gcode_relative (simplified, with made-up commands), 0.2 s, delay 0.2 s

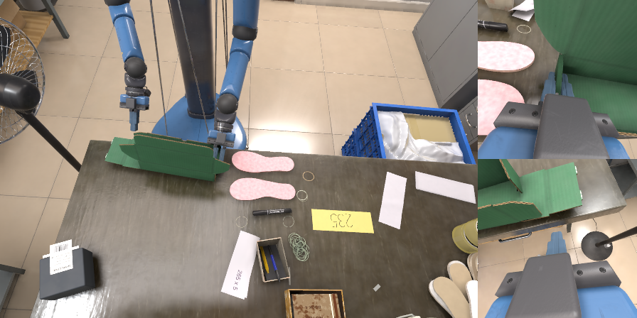R 367 -173 24, 73 -4 -68, -4 -100 1, 0. L 511 161 40, 88 -10 -47, -7 -99 8, 12. Base. Camera 980 226 973, -47 1 -88, -6 100 5

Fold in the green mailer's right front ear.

T1 G91 G1 X0.7 Y2.4 Z0.2 A5.8 B3.8 C0.9 S0.0
T2 G91 G1 X0.2 Y-0.8 Z0.0 A1.3 B-0.3 C0.1 S7.2
